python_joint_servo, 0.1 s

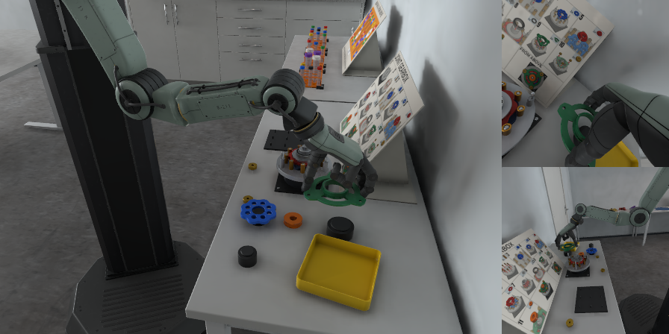R joints -51 19 86 12 -71 -19, 418 518 98, -1 0 -100, 34 94 -1, 106, tips 20 -6 149, 31 118 151, 8 119 150, -13 51 67. Torso joints 730. Base. Camera 1046 167 603, -81 20 -54, 25 97 -2
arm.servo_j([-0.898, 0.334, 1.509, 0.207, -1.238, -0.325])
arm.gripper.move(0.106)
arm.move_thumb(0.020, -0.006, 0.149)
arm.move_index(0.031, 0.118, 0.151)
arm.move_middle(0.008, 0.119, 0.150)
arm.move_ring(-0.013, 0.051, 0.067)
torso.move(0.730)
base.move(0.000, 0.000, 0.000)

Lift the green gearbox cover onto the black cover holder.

arm.servo_j([-0.852, 0.377, 1.359, 0.239, -1.134, -0.398])
arm.gripper.move(0.091)
arm.move_thumb(0.020, 0.012, 0.152)
arm.move_index(0.030, 0.110, 0.152)
arm.move_middle(0.008, 0.110, 0.151)
